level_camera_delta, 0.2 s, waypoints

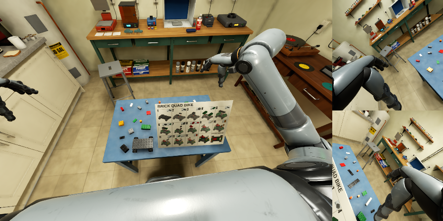R 219 336 438, 4 99 14, -51 -10 85, 96, tips 17 -13 122, 29 106 123, 6 107 125, -18 107 121. L -515 306 249, 0 100 1, 12 1 -99, 96, tips 17 13 122, 29 -106 123, 6 -107 125, -18 -107 121. Base. Head -7 55. Camera 719, 0 82 58, 100 0 0

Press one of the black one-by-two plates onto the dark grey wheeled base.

R502524480488502504500t500500500i500500500m500500500r500500500 L500500500499500500500 B500500500
